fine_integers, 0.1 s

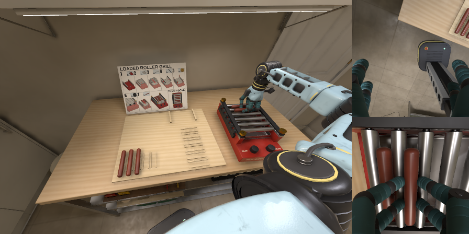R 368 -617 123, 0 -1 -100, -92 39 -1, 15, tips 19 -15 131, 19 17 131, -19 15 131, -19 -16 131. L 349 339 388, 0 0 -100, 0 -100 0, 112, tips 19 66 131, 19 -66 131, -19 -66 131, -19 66 131. Base. Head -28 46. Camera 123 -39 560, 61 -33 -72, -48 -88 0
36762,-61654,12339,17344,-26175,157,1504,1893,-1464,13088,1857,1660,13062,-1857,1536,13074,-1857,-1562,13073,34896,33864,38785,31413,0,-25,11170,1856,6607,13106,1857,-6614,13101,-1857,-6614,13101,-1857,6608,13104,0,0,0,-4951,7990

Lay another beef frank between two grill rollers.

36776,-61674,13055,17346,-26166,145,2041,1893,-1817,13089,1857,2010,13062,-1857,1885,13074,-1857,-1966,13073,34918,33840,38782,31413,-1,-17,11170,1856,6606,13106,1857,-6614,13101,-1857,-6614,13101,-1857,6608,13104,3,-7,-1,-4943,7990
